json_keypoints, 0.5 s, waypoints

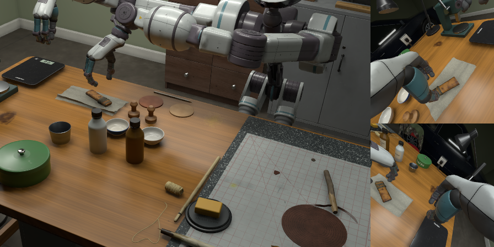R 605 -741 1120, 0 0 -100, 99 17 0, 20, tips 21 37 153, 30 78 154, 6 78 155. L 618 -507 1017, 0 0 -100, -91 42 0, 49, tips 21 -23 153, 30 -92 155, 6 -93 154. Camera 1947 359 1840, -78 -31 -54, -40 91 6
{"right": {"points": [604.5, -741.5, 1239.8, 585.2, -744.9, 1119.7, 624.9, -738.0, 1119.8], "thumb": [21.3, 37.2, 153.0], "index": [29.5, 77.7, 154.3], "middle": [5.8, 78.1, 154.5]}, "left": {"points": [617.8, -507.1, 1137.1, 587.1, -492.8, 1017.0, 649.4, -521.5, 1017.3], "thumb": [21.3, -23.4, 153.3], "index": [29.9, -92.1, 154.6], "middle": [5.7, -92.8, 154.1]}}

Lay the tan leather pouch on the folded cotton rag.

{"right": {"points": [604.6, -741.6, 1240.3, 585.0, -745.1, 1120.2, 625.4, -738.1, 1120.4], "thumb": [21.5, 36.8, 153.1], "middle": [6.2, 78.5, 154.8]}, "left": {"points": [593.9, -430.4, 1228.2, 563.3, -416.2, 1108.0, 625.7, -444.3, 1108.4], "thumb": [21.3, -23.8, 153.5], "index": [29.9, -92.1, 154.9], "middle": [5.8, -92.1, 155.0]}}
